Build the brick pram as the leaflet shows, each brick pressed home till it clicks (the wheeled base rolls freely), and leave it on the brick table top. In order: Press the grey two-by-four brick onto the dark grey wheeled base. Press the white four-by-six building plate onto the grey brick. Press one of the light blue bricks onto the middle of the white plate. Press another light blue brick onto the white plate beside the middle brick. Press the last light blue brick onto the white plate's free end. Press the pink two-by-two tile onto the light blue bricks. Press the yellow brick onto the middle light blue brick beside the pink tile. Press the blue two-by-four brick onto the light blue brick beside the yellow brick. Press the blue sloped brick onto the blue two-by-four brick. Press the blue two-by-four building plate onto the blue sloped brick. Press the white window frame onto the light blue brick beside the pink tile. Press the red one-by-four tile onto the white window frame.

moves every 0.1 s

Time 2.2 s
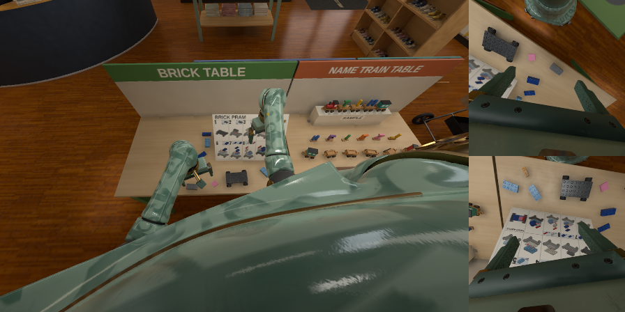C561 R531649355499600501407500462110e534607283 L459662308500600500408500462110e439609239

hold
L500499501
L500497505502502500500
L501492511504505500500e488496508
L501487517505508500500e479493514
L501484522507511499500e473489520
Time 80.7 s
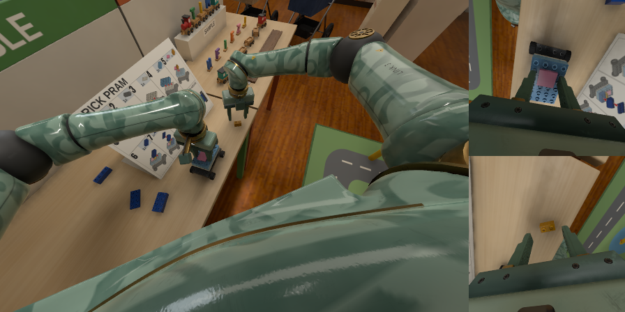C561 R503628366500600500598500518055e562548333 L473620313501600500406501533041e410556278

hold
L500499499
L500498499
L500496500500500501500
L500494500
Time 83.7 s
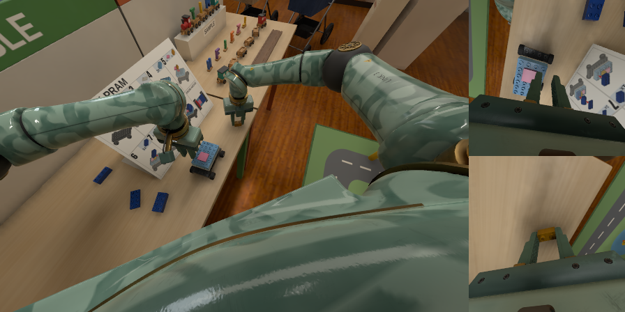C561 R503637366500600500599500517031e560553332 L461611309500600500403500523019e398550273

R500494499 L446496481500487500500
R501486500 L446496481499487500503
R500474499 L445496481499486500500
R497466495 L445495481499486500503
R490467483500505500500 L445495481499486500500
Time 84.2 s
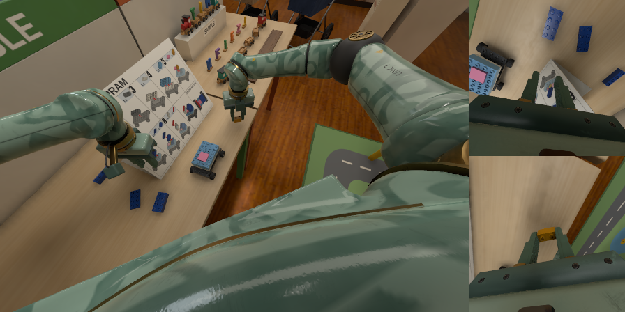C561 R503629365500600500599500517031e563548333 L435609301501600500400501501029e378546252

R482473470500510500500 L446495481500487501504e476497455
R476480460500513500500 L446496482500487501500
R473484456499514500500 L446496482500486500503
R471487454499515500500 L446496481499486500500
R471487454499515500500 L447495482499487500503
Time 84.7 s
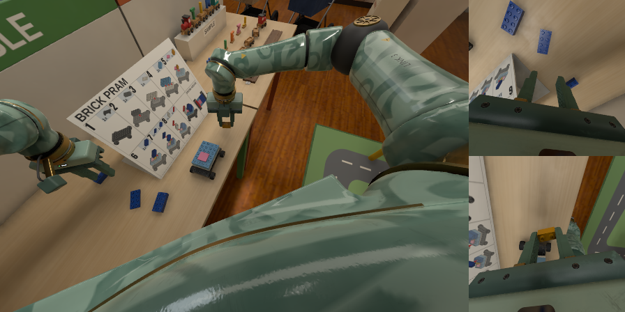C561 R490616345500600500600500494031e559543333 L403607290501600500404501473036e367543228

R472487454500515500500 L450495483500488501500
R473487454500514500500 L455496485500489501500
R474491457499514500500 L467498488500491500500
R477496463499513500500 L479498493500495500500
R486504476500508500500 L491499497500498501500
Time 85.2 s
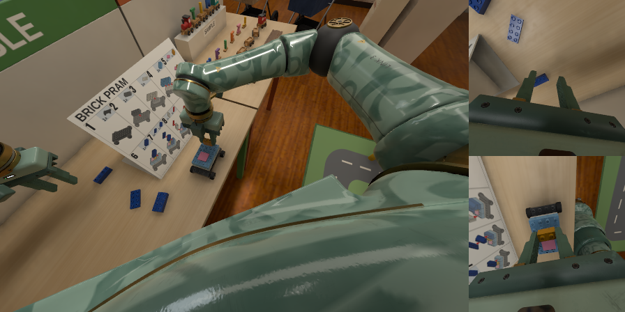C561 R476611322500600500595500469031e547544333 L382605284501600500410501457039e365541214

R494509489
R499507496 L501499500
R500503499
hold
hold
